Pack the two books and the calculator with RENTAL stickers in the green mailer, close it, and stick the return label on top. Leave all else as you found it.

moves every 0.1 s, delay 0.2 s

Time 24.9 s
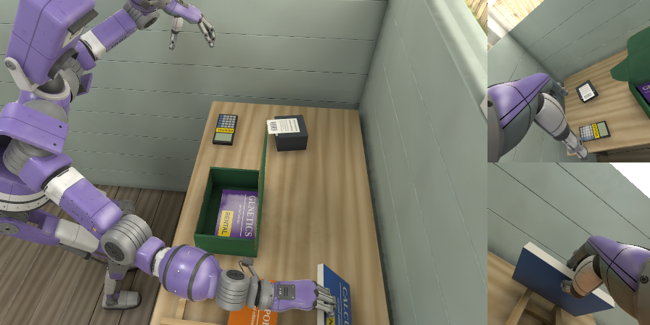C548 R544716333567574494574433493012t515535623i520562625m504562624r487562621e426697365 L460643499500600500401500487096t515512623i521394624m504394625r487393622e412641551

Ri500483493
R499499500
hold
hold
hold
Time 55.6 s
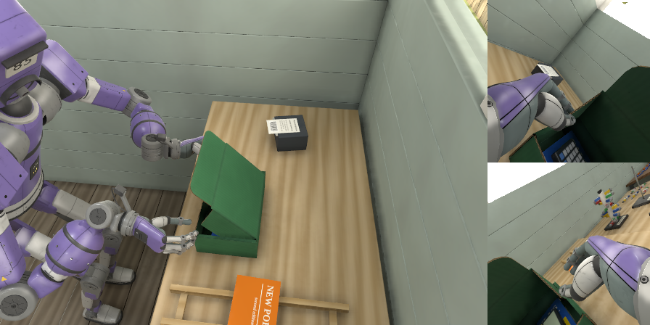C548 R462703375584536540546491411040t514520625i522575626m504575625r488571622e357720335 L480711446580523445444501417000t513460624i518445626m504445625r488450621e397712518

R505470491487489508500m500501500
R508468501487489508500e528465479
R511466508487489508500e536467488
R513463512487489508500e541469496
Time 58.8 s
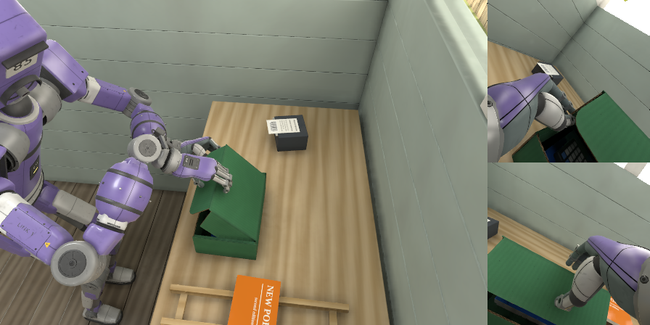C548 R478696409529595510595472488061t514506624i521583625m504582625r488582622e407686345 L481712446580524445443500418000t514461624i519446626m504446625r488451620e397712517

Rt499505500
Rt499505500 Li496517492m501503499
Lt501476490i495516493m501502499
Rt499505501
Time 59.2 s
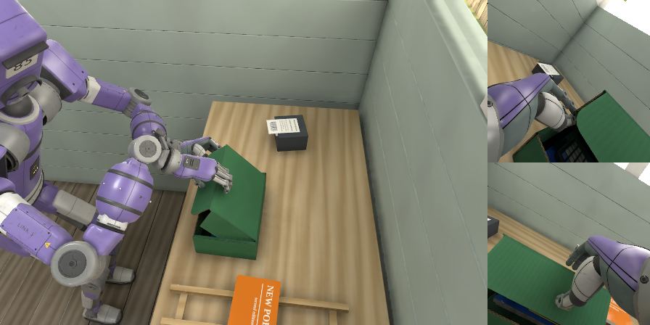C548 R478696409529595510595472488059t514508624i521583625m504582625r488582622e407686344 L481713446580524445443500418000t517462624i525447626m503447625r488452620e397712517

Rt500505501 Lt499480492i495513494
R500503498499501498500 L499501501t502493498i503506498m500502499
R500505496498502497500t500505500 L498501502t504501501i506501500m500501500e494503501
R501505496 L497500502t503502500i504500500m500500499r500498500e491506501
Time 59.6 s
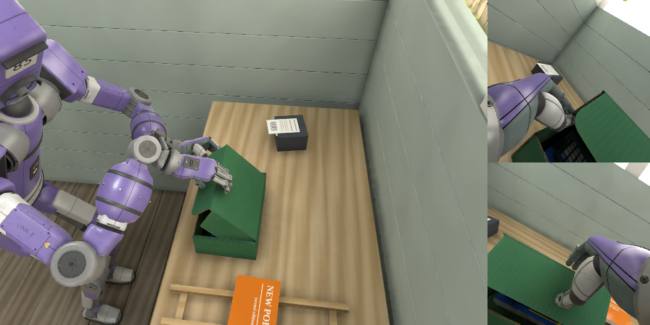C548 R478696408529595510595472488057t514510625i521583625m504582625r488582622e407687344 L481712445580524445443500418000t515461624i521446626m504446625r488452620e397712517

R503505496499501500500 L496498503t501502500i502499500m500498500r500497500e491506502
R504506497500501502500t498502499 L489497508t501501499i502498499m500497500r500497500e486505506
R505506498t497502499 L483494514t500504499i501494499m500494500r500492501e481504512
R505507499500500502500t496501499 L484493519503500500500t498509499i500489500m500489501r500488501
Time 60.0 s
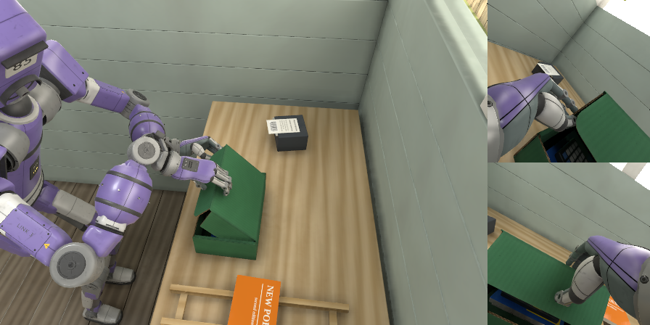C548 R478698407530595508595471486054t517513625i521583625m504582625r488582622e407687344 L479712446579524444443500418006t518466625i526445626m504445625r488449620e393715518

R504509499500500502500 L491494521507501500500t497513499i498486500m500487500r500484501
R503511498t496501500 L506497522512502500500t498509500i496489500m500489501r500487501
R501513498500500499500t496501500 L518500523516503500500t499504500i497494500r500491501
R498516499499500496500 L525502523518503501500t499500500i497498500m500497500
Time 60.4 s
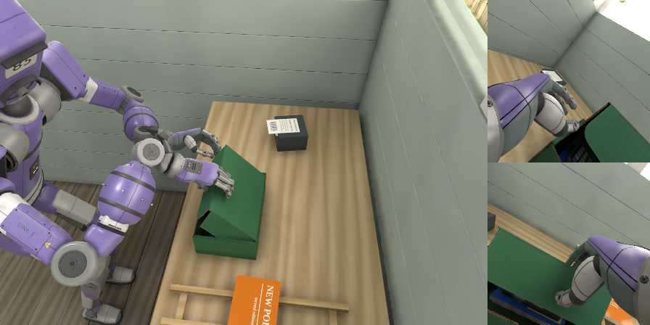C548 R479700407527596508596474486055t516512624i521583625m504582625r488582622e407688345 L474709455579528445442506419029t516476624i526432625m504433625r488435621e389711526

R495517500499500492500 L526502523519503501500i498500500r500498500
R493518500499500489500 L526502523519503501500i498500500e509478512
R492519499498501487500t497503500 L526502523520503500500e508479511
R492519500498501486500 L526502522519503500500e507482508
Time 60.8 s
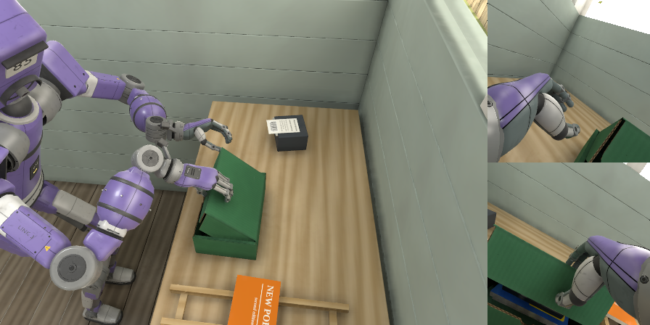C548 R478706407534594507593467487056t515511624i521583625m504582625r488582622e403694343 L484710465576543451438526426034t515478624i522429625m504429625r488429622e392702532

R492519500498500487500 L526502523519503501500
R494514500500500497500 L526502523519503501500
R496508500501500509500e503496499 L525502522519502500500
R497506499502500514500t499504500i500499500m500498500e508491501 L526503522519502500500
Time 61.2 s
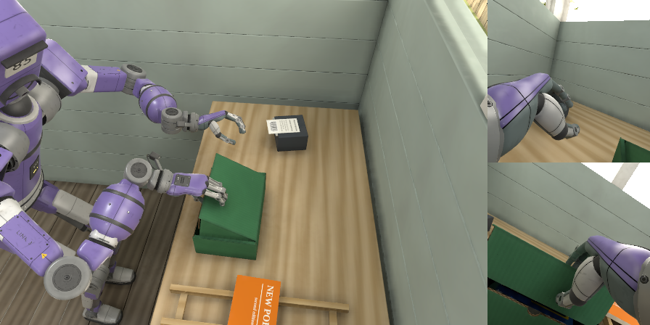C548 R474713408550586505586451487057t514511624i521583625m504583625r488583622e397700341 L495712475574556462435545439034t515478624i521429625m504429625r488429621e395695535

R497507499502500515500t502505500m500498500 L526503523520503501500
R497508500502500515500t503507500i500496500m500497500 L525502523520503501500
R498507500502500514500r500499500 L525502523519503500500
R499508500502500512500t501497500i500501500r500501500 L521505521519503500500
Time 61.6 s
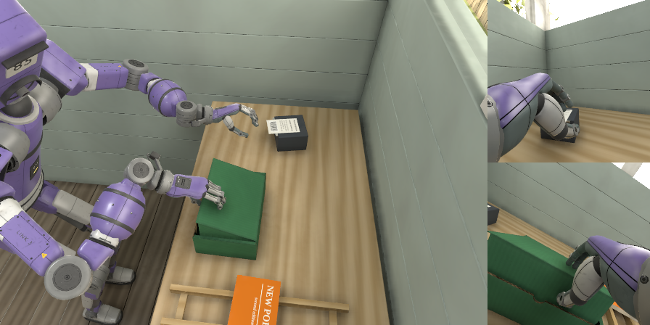C548 R472715408533594507594468486055t514514624i521582625m505585625r488583622e400697342 L506713485572565477432559457034t515478624i521429625m504429625r488429621e398691535

R499509500502500510500i500502500m499496500r500501500 L516507521519503501500
R499508500502500509500m499495500 L510509521519503501500e503491502
R499507500501501508500 L506510521518502500500
R499507500501501506500m500495500 L503510518515502500500
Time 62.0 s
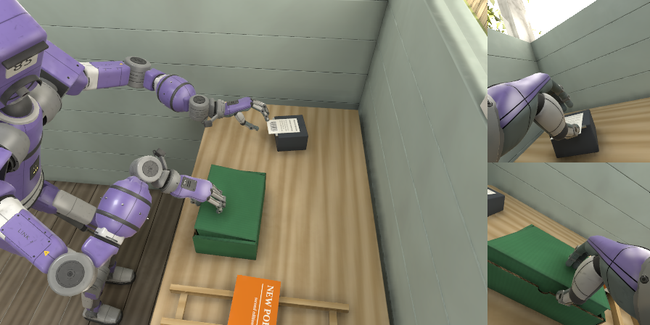C548 R471719408516598510598485486056t515512624i521582625m504585625r488583622e402696343 L514716496571571494430569481034t515478624i521429625m504429625r488429621e400689535

R500507500501500505500 L502509513511502501500
R500506500 L501504507506501500500
R500505500500500502500m500497499
R499505500
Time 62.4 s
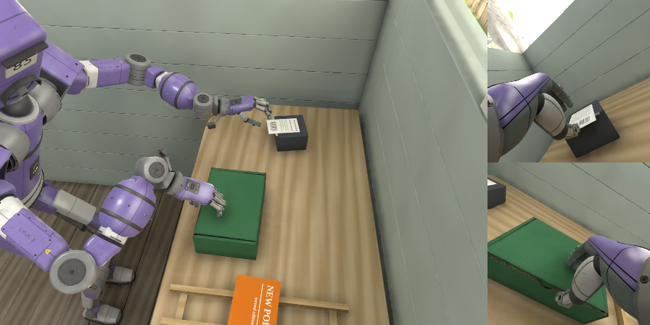C548 R471721408510599511599492486055t515512624i521582625m504582625r488583622e402696344 L515719502570571505429570494034t515478624i521429625m504429625r488429621e400688536

R500502500 L500500500500500500500
R501491499500499500500
R503477497500497500500
R507476493500491500500m500501501
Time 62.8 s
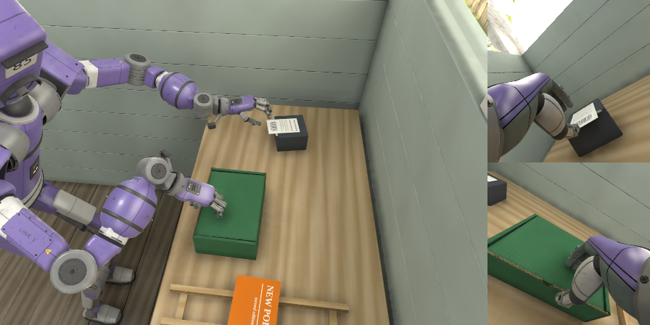C548 R471722408508599511599493486054t515512624i521582625m504580625r488583622e402696345 L515719502571571505430571495034t515478624i521429625m504429625r488429621e400688536

R511485489500486500500m500503501e499485485
R514493485499483500500
R514495485499482500500
R514495486500482500500
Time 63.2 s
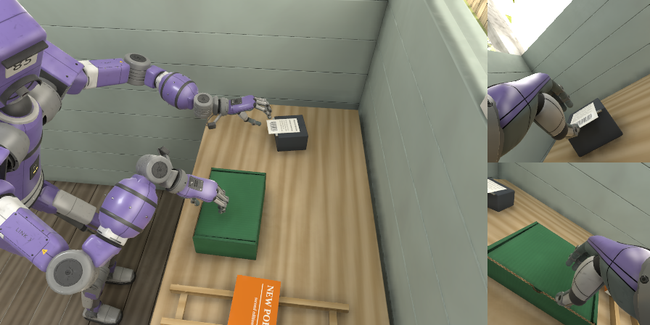C548 R474714405507599511600493501055t515512624i521582625m504581625r488583622e403690340 L515719502571571505430571495034t515478624i521429625m504429625r488429621e400688536

R514496486500482500500
R514496485499482500500
R514496485499483500500
R514496485499482500500
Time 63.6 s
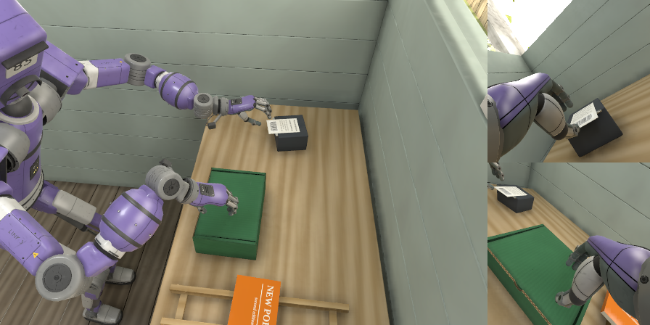C548 R480712399503599512596494527055t515512624i521582625m504582625r488583622e402686336 L515719502571571505430571495034t515478624i521429625m504429625r488429621e400688536

R514496486499482500500
R514496486499483500500
R513496487499484500500
R511496489500486500500
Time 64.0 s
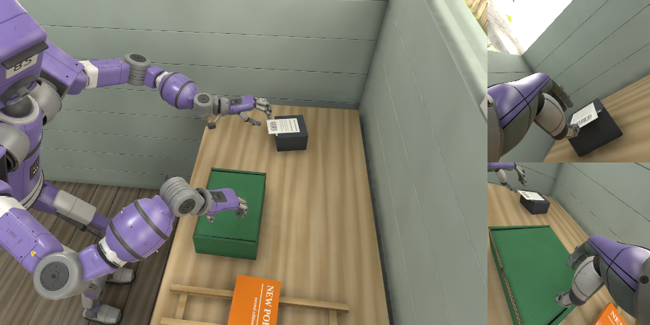C548 R486711392500599511586495551055t515512624i521582625m504582625r488583622e404683337 L515719502571571505430571495034t515478624i521429625m504429625r488429621e400688536

R508498492500489500500
hold
R501500499499498499500
hold
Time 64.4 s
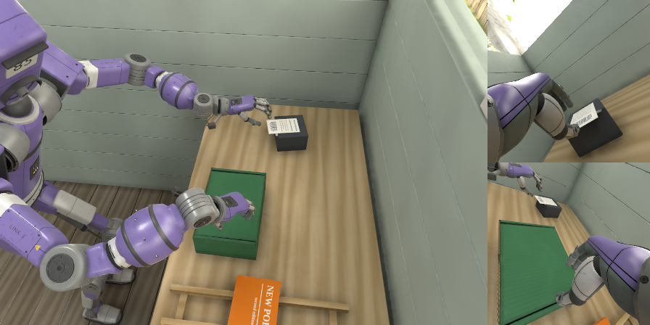C548 R490709388498599510575495566055t515512624i521582625m504582625r488583622e407680340 L515719502571571505430571495034t515478624i521429625m504429625r488429621e400688536

R500500499500500500500
hold
L501501500t500498500i500502500m500502500r500502500
L504505500t500496500i500505500m500505500r500505500
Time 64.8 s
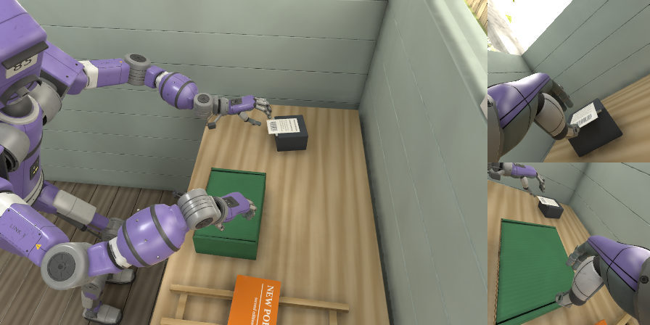C548 R490709388498599510575495566055t515512624i521582625m504582625r488583622e407680340 L515719502571571505430571495034t515478624i521429625m504429625r488429621e400688536

L507509499t500496500i500505500
L509512499t500496500i500505500m500505500r500505500
L510513500t500497500i500505500m500505500r500505500
L510513500t500497500i500505500m500505500r500505500
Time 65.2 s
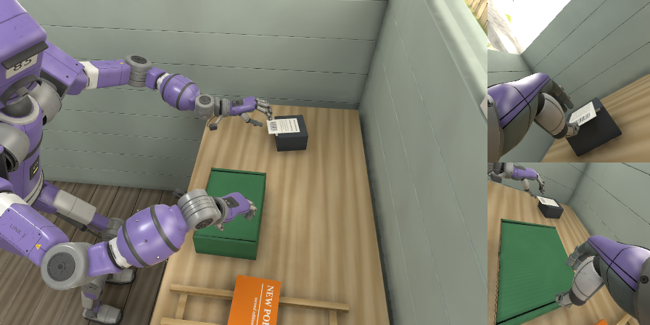C548 R490709388498599510575495566055t515512624i521582625m504582625r488583622e407680340 L517722502571571505430571495026t515474624i521433625m504433625r488433621e402690533

L509512501t500497500i500505500m500505500r500505500
L506508500t500496500i500506500m500505500r500505500
Lt500496500i500506500m500505500r500505500
Lt500496500i500506500m500505500r500505500
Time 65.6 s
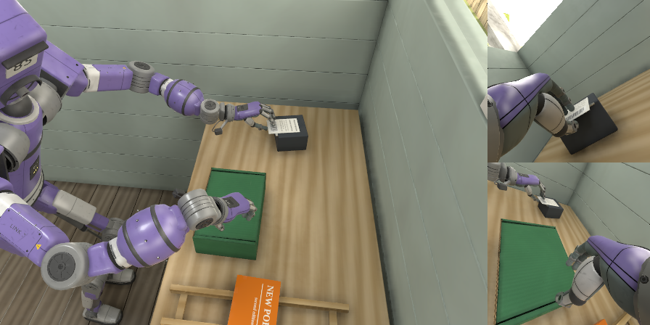C548 R490709388498599510575495566055t515512624i521582625m504582625r488583622e407680340 L521727502571571505430571495015t515470624i521440626m504440625r488440622e404693529

Lt500496500i500506500m500501500r500505500
Lt500496500i500501499m500499499r500505500
Lt500495500i500500499m500499500r500504500
Lt500499500i500504499m500501500r500504500
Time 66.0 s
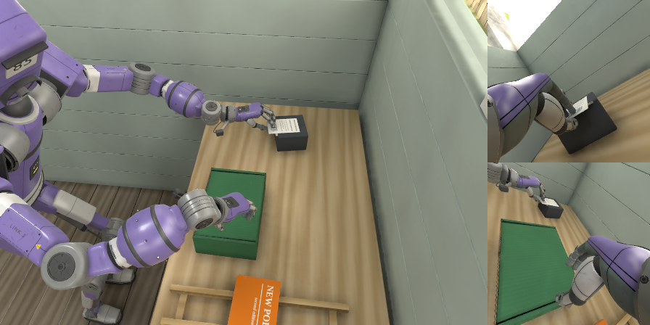C548 R490709388498599510575495566055t515512624i521582625m504582625r488583622e407680340 L521727502571571505430571495009t515467625i521444626m504442625r488446622e404693529

Lt500493498i500508499m500503500r500501499
Lt500492497i499508498m500503499r500502499
L500500500t500491497i499507498m500503499
L500493500
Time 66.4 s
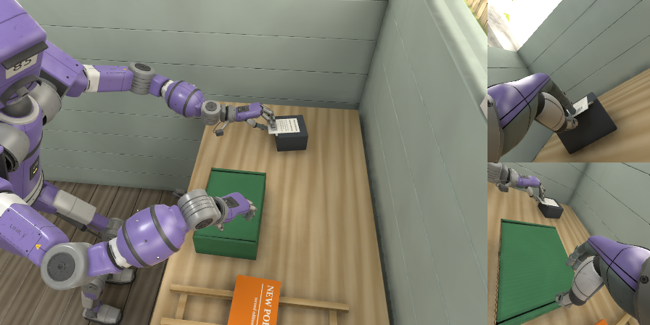C548 R490709388498599510575495566055t515512624i521582625m504582625r488583622e407680340 L521727502571570505430571495007t515467625i522446626m504444625r488448622e404693529

L501485500e502489505
L501479500i500508497e502485507
L500477499t501495499i500508497
L501475497t501494498
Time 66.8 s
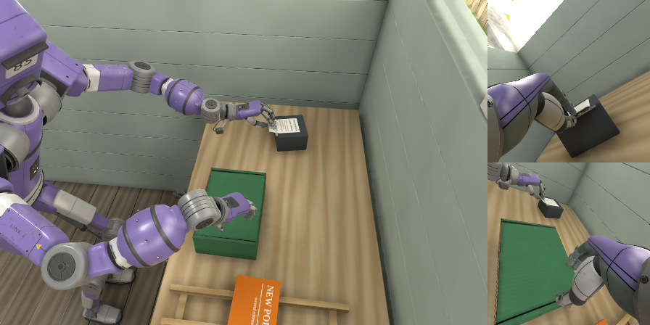C548 R490709388498599510575495566055t515512624i521582625m504582625r488583622e407680340 L522723502571571505430571495000t515462623i521448626m504446624r488449621e404690531

L505470495t501493498m500502499r500501500
L508464492t501492498i499506498
L510459489t501491497i499507497m500503499
L510463489t501490497i498509497m500503499r500501499
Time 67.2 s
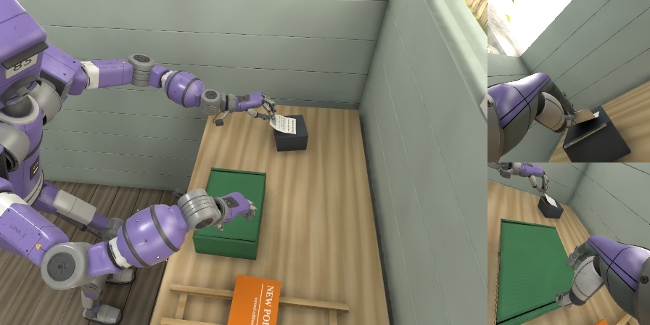C548 R490709388498599510575495566055t515512624i521582625m504582625r488583622e407680340 L523711501571571505430571495000t515461623i522450625m504446624r488449621e406684532

L508470491t501489496i498510496m500504498e510485496
L504484495t502487495m501504498
Li500511495m501504498
hold
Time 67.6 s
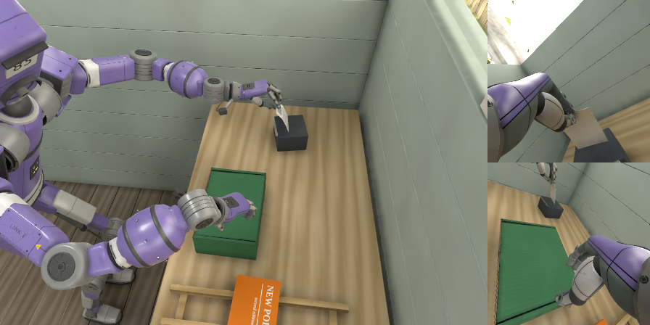C548 R490709388498599510575495566055t515512624i521582625m504582625r488583622e407680340 L526697497571571505430571495000t515460623i520451625m504447624r488451620e410678531

hold
L493499487500501500500i498510496
L485499473500502500500
L479500463500503500500
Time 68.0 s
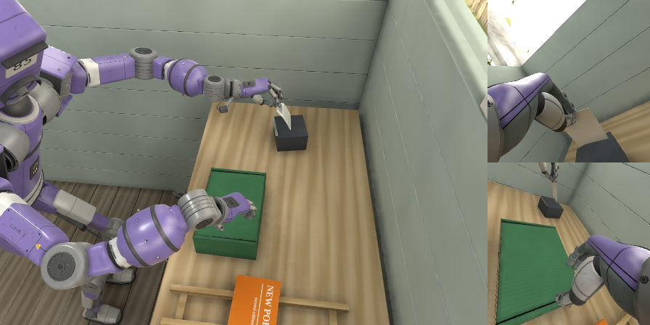C548 R490709388498599510575495566055t515512624i521582625m504582625r488583622e407680340 L526697496571571505430571495000t515460623i523451625m505447624r488451620e410679531

L475500457500503500500e502503497
L474499455500503500500
L474499454500503500500
L474500454500504500500
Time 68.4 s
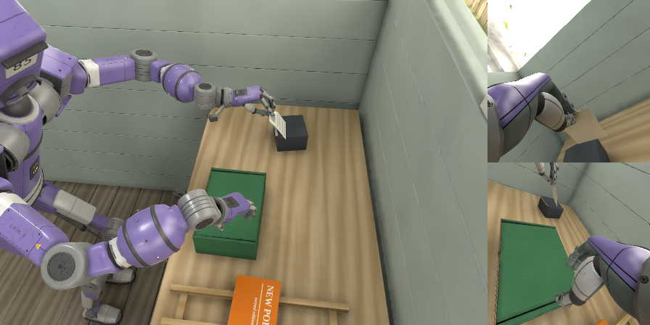C548 R490709388498599510575495566055t515512624i521582625m504582625r488583622e407680340 L517696480571570502430571498000t515460623i522451625m505447624r488451620e410681530

L474500454500504500500e508506488
L473500454500504501500e510505485
L473499454500504501500e511507482
L473500454500504500500e512509479
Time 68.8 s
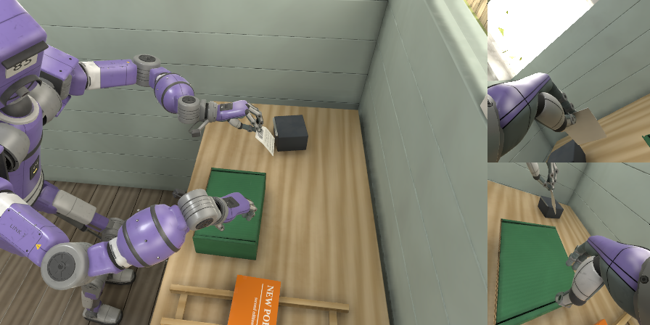C548 R490709388498599510575495566055t515512624i521582625m504582625r488583622e407680340 L506696460571570498430571501000t515460623i522451625m505447624r488451620e414684524

L474500454500503500500t502488496m500505498e513509476
L474499454500503500500e513509473
L474499454500504500500e512509470
L473500454500504500500e512510468
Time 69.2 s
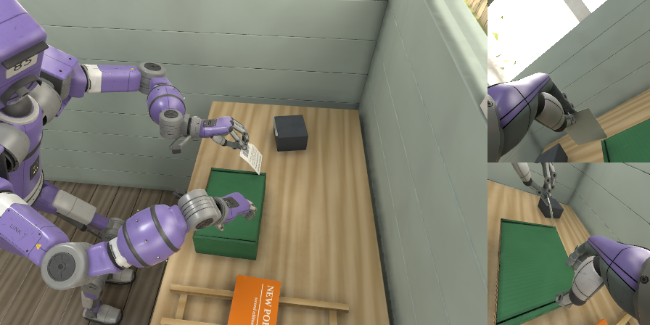C548 R490709388498599510575495566055t515512624i521582625m504582625r488583622e407680340 L494696440571571495430571505000t515460623i522451625m505447624r488451620e419687514

L474501456500504500500e511509467
L478505462500503500500e507509470
L482511470500502500500e503510476
L489521483
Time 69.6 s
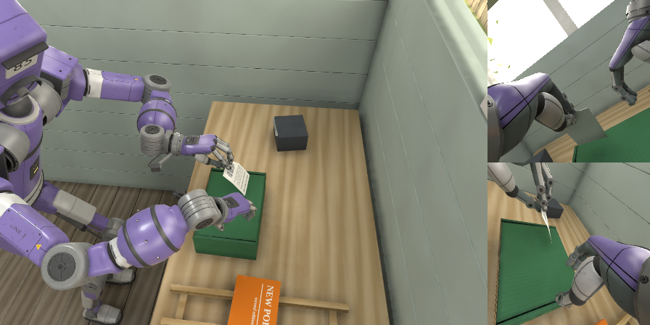C548 R490709388498599510575495566055t515512624i521582625m504582625r488583622e407680340 L483696421570570491430571509000t515461623i522451625m504448624r488451620e423692501

R501501503 L494527493
R503502516 L497530498t503487495i498511495
R506505532 L498529500500501500500t501484494i498510496m500502499
R509507545e515499525 L499525501e495508502
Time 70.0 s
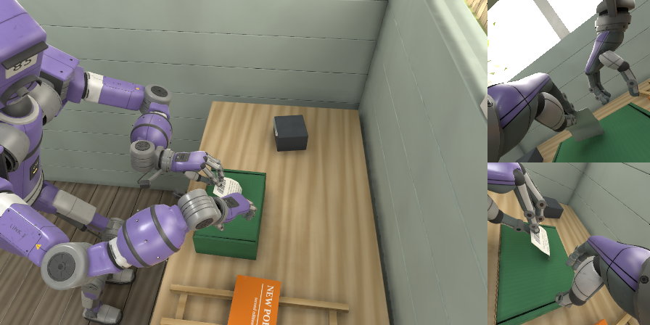C548 R490709389498599510575495566055t515512624i521582625m504582625r488583622e408680342 L479705415570571490430571509000t516461624i522452625m504448624r488451620e421698497

R510508548 L498519501m500503499e497504502
R508509541 L498515501
R505510531 L498514500
R502513518 L499509500
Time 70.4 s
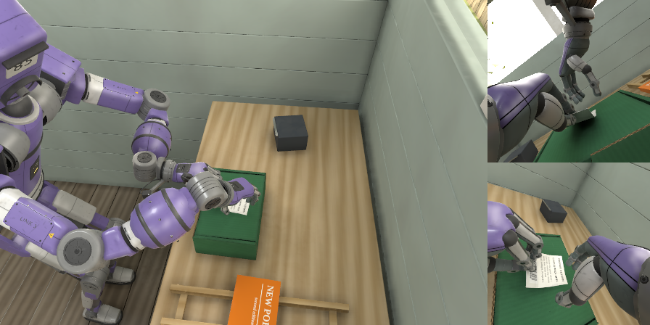C548 R494712407498599510575495566055t515512624i521582625m504582625r488583622e414680353 L478715415570570490430571510000t515461624i522452625m504448624r488451620e419701498

R500514508
R498516502
R497515500
R498510500
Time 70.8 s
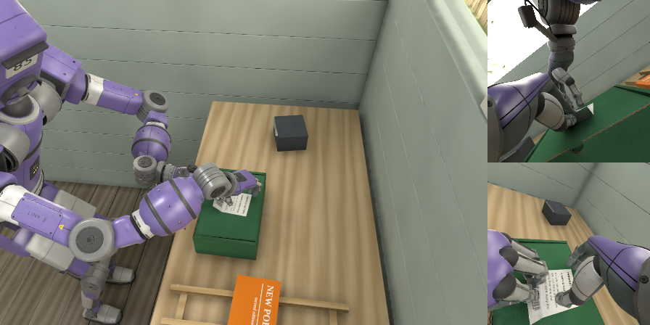C548 R494718414498599510575495566055t515512624i521582625m504582625r488583622e414683356 L478718415570570490430571510000t515461624i522452625m504448624r488451620e418702498

R499503500
hold
hold
hold
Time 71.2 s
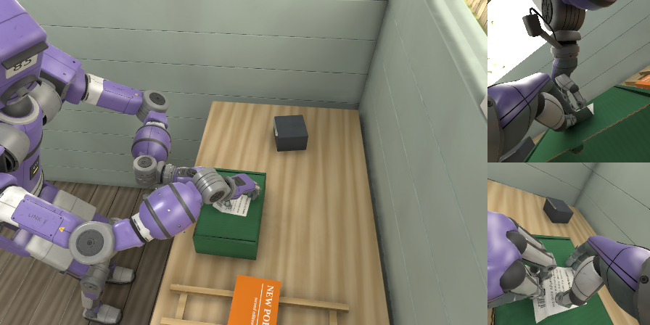C548 R494721414498599510575495566055t515512624i521582625m504582625r488583622e414684356 L478718415570571490430571510000t515461624i522452625m504448624r488451620e418702498

R500503500t500499500
R500505500 Lt503484494i498509496m500504498
hold
R500506500
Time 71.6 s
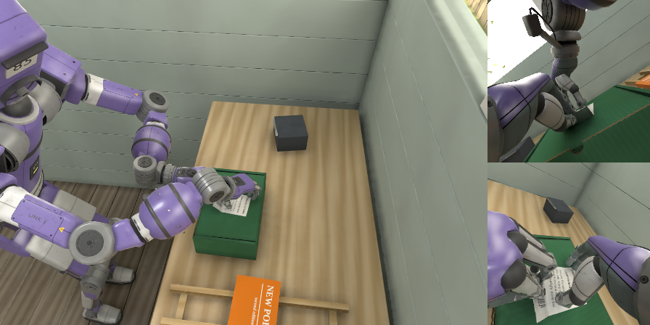C548 R494721414499599510575494566056t515511624i521582625m504582625r488583622e414685356 L478718415570571490430571510000t515461624i522452625m504448624r488451620e418702498

hold
hold
Rt500500501 L499500500t502487496i499506498m500502499
R499506500 Lt501496499i500502500m500501500
Rt500501501 L499500500t500501500i500499500m500499500r500499500
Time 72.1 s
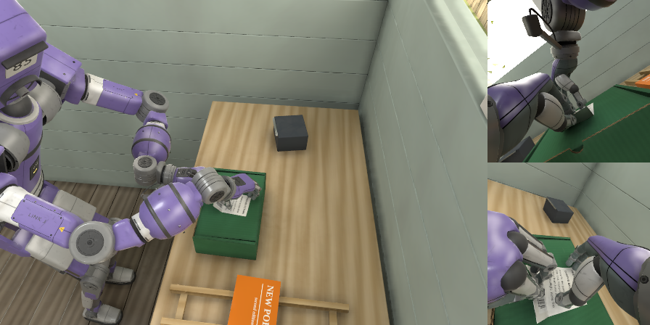C548 R494721414499599510575494566056t515511624i521582625m504582625r488583622e414685356 L478718415570571490430571510000t515462624i521453625m504448624r488451620e418702498

R499507499m500502500 L499500500i500499500m500499500r500498500
Rm500502501 L498500501t500502500i500498501m500498500r500497500
L496500501t500502500m500497500r500497500
L494499501t500505499i500494501m500494500r500492500
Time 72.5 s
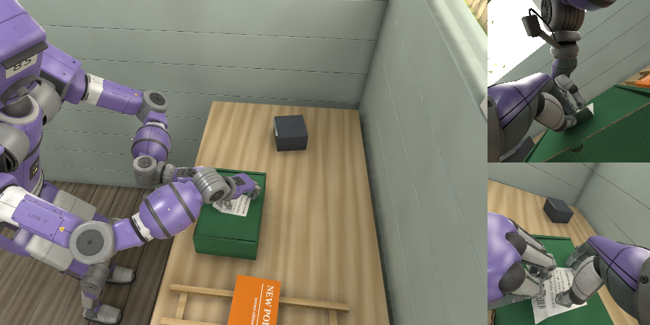C548 R494721414498600510575495566056t515511625i521582625m504582625r488583622e414684356 L477718415570570490430571510000t515464624i522451625m504447624r488449620e418702498

L491497501t500509499i499487501m500490501r500488501
Rt500499499i500499500m500501500 L488496501t500509499i499491499r500490501
R500507499t499506499i500497500m500499500 L485495501t500508499i499491499r500494501
Rt497514499i500494500m500496499 L479493502t500505499
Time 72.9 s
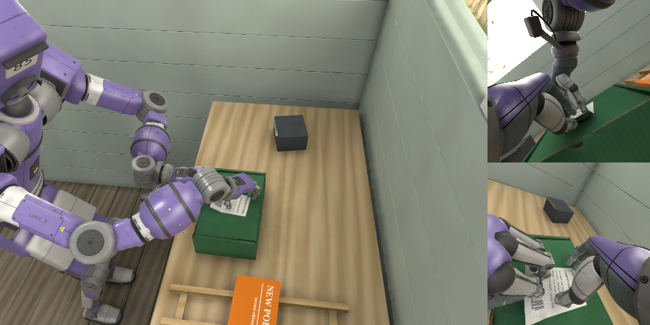C548 R493721415498599510575495566059t518508625i521582625m504583626r488583622e414685356 L475718415570570490430571510016t515472624i521442626m504439625r488439621e417703499

Rt497521498i500491499m500495499 L474490505500500501500e498499505
Rt497517499i500495499m500498500 L476487513t499501499e498496513
Rt494498500i500506500m500504501 L482486523500500502500e496493522
Rt492491501 L495487536501500503500t498497499e493487535
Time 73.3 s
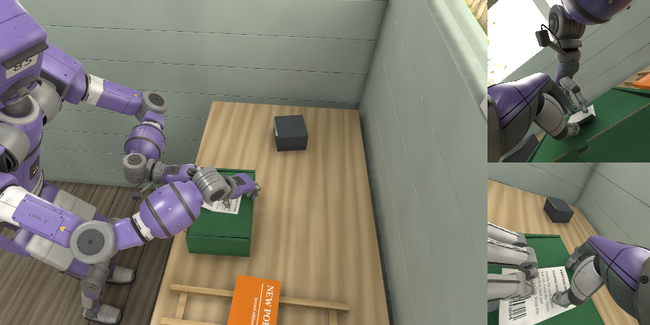C548 R493721414497599510575495566041t521519623i521574625m504578624r488583622e414684357 L466715418570570490430571510028t517479624i521436625m504436625r488436621e416703501

Rt491488501 L508489547501500504500t499495501e489479546
Rt491487501m500501500 L516492550501500504500t500494501e485475549
Rt491487500 L517492550501500504500t500495501e482473548
Rt492488500 L516491551501500504500e478471546
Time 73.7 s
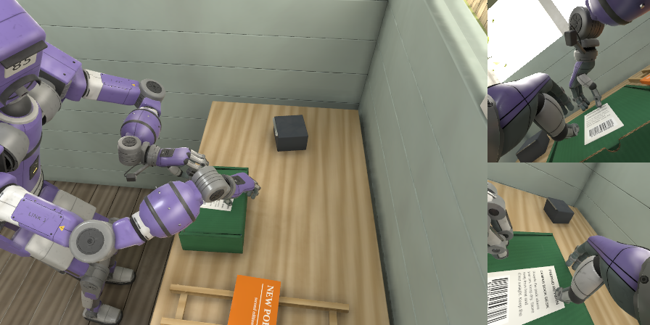C548 R493721415498599510575495566050t518517624i521582625m504583625r488583622e414684357 L467711433568573490428568510024t515475624i521436625m504436625r488436621e412695519

Rt493489500 L515491549500500503500e476470541
Rt494490500 L515492548500500503500t500499500e474470536
L515493545500500503500e474473530
Rt497493499 L513493537500500503500
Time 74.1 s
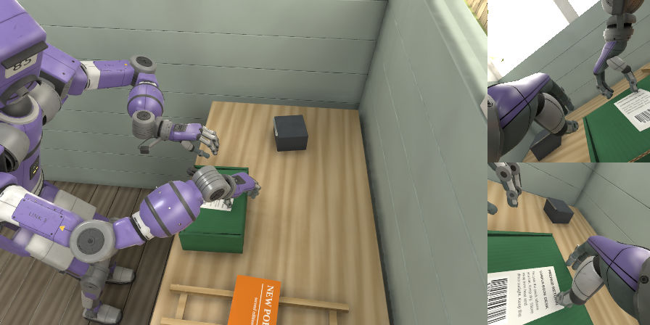C548 R494721415498599510575495566056t513511625i521582625m504583625r488583622e414684357 L473707454564576490424564511020t515471624i521436625m504436625r488436621e402683537

L510495528
Rt499496499 L505498515501500501500
Rt500498500 L502500505
Rt501499500
